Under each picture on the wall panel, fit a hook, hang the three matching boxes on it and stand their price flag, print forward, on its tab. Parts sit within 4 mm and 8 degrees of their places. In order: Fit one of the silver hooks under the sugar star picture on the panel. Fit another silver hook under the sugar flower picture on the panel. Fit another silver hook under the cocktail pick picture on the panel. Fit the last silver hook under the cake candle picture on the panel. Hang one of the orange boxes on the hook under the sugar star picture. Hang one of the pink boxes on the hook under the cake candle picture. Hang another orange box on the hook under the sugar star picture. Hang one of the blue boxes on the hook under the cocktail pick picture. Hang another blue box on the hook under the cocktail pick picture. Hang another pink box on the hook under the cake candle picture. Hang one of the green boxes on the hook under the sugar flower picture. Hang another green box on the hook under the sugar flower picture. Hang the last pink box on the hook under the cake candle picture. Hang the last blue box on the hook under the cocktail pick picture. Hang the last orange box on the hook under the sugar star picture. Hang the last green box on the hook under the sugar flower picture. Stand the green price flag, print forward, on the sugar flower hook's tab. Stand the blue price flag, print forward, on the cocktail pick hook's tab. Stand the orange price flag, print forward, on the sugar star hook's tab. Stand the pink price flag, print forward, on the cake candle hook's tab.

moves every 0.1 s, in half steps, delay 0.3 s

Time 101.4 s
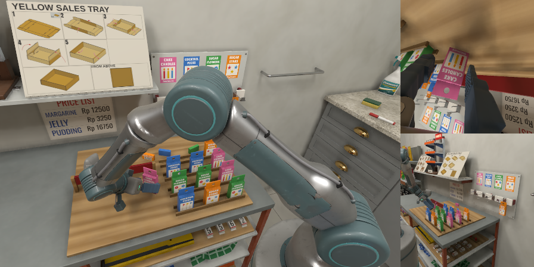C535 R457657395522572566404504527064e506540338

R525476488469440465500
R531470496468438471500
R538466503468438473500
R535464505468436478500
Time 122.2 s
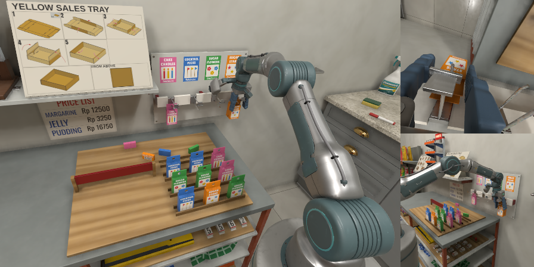C535 R553638513493598517406500465064e572554409

R496456408
R469472410497500499500
R443490415
R428500421
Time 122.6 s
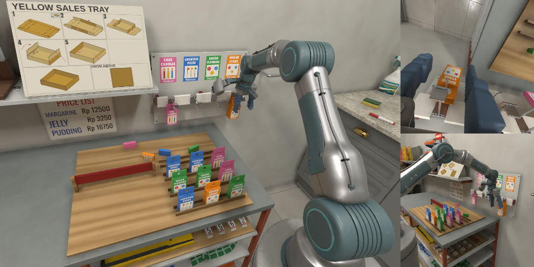C535 R556633500494598518406501465068e573538399

R423502421
R423502421
R426502422
R424504423
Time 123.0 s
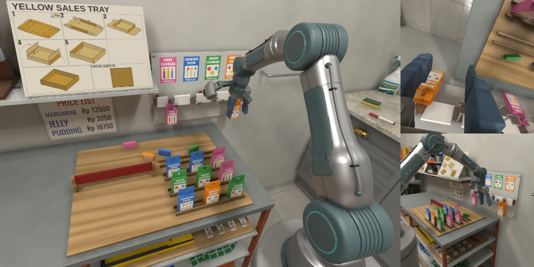C535 R543630481494598518406501465068e570526387

R424504423498500501500
R424504423
R426504422
R424504423
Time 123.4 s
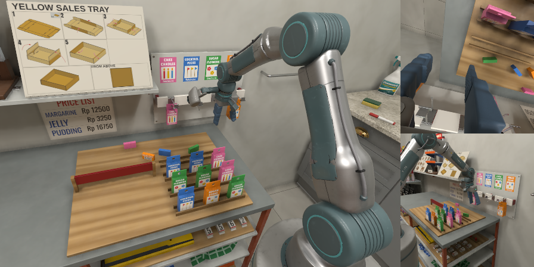C535 R529632466494598518406501465068e563520378

R427504424
R425504425
R427504424498500501500
R428506421
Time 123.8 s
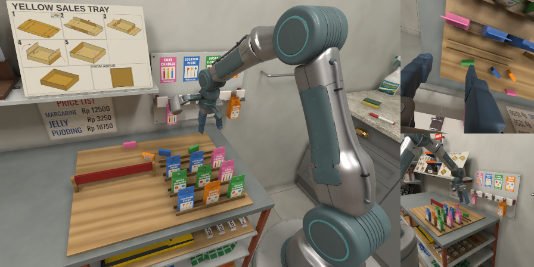C535 R513633450494598517406501465068e557517370

R431510419
R435514418498500501500
R441514419
R448516422
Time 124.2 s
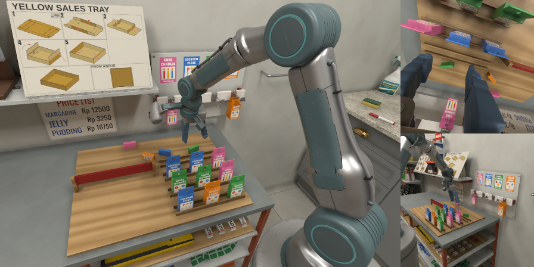C535 R496634434495598517406501466068e550516363

R459514436
R475510456
R489504476
hold
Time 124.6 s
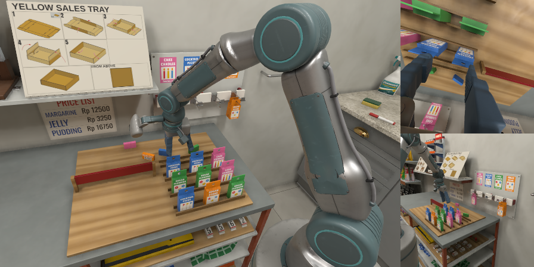C535 R483638417495598517406501466068e543516356

hold
hold
hold
hold
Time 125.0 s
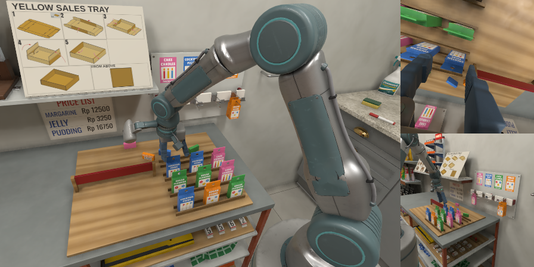C535 R479640410494598517406501466068e541516354

R506498501
hold
hold
hold
hold
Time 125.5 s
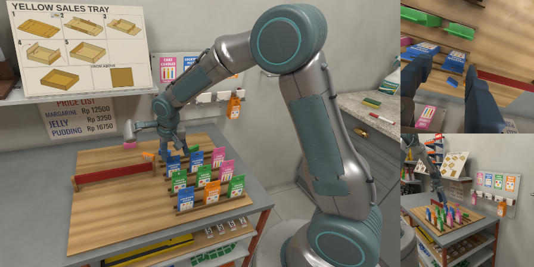C535 R479640411494598517406500466068e541516354

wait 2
R503518501
R504542502
R503556505
R503554505
R507542503
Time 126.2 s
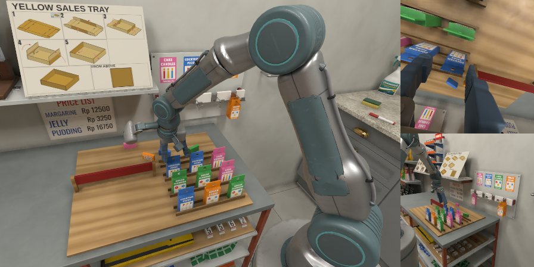C535 R479641411494598517406500466068e541516355

R508528502
R507516500
R504508499
hold
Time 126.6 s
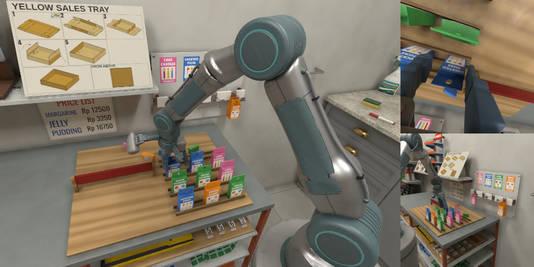C535 R480654412494598516406500466068e536521359

R503498501498500501500
R503496501498500501485
hold
hold
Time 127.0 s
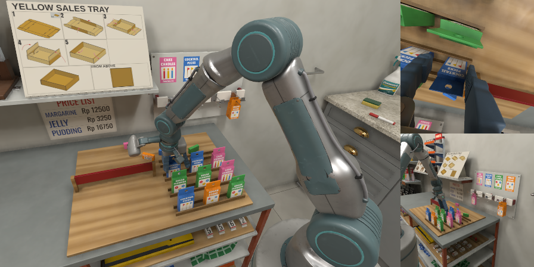C535 R480656412494598517406500466068e535522360

hold
hold
hold
R502494499
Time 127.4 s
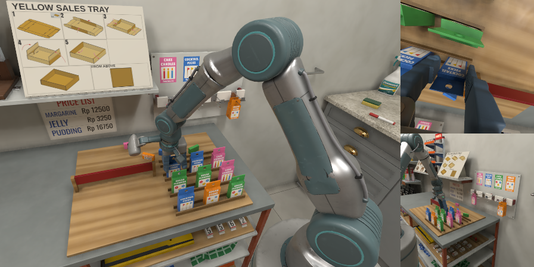C535 R480656412494599516406500466054e535522361

R502470499
R505444504
R515432529
R524432554
R536444572
R547458577
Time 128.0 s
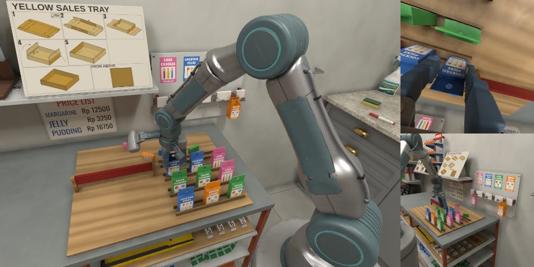C535 R480652412494599516406500466054e538520359

R558474579
R564486577503500501500
R567492578
R564492577
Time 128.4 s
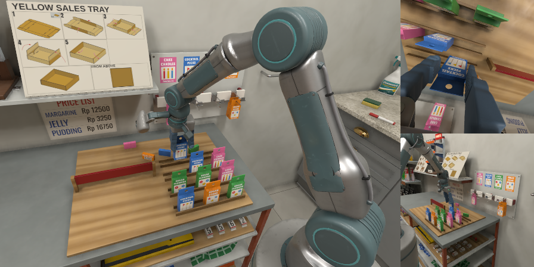C535 R487638426494599515406499466054e545517362

R559494581
R550494585502500499500
R531498593
R511502596
